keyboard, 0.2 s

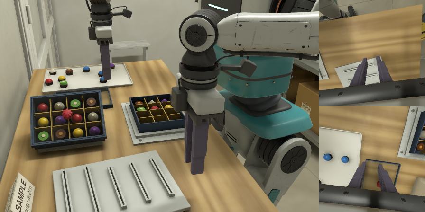R -179 400 1048, 1 100 0, 23 0 -97, 37. L 68 388 532, 0 100 0, 22 0 -97, 28. Base. Camera 475, 0 45 90, 100 0 0

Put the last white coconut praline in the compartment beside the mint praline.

R> a38 w29
